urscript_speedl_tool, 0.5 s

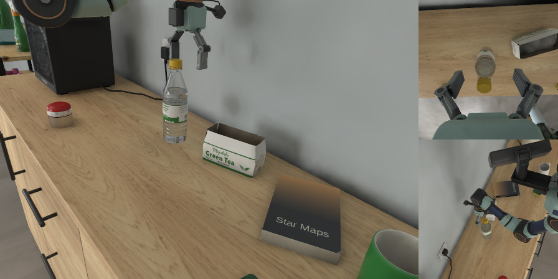R -42 175 727, 0 100 0, 67 0 -74, 96. Base. Camera 380, 3 46 89, 100 -7 0

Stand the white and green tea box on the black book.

speedl(in_tool([0.043, 0.072, 0.041, -0.01, 0.01, 0.55]), a=5)
rq_move(0)
set_base([0.000, 0.000, 0.000])
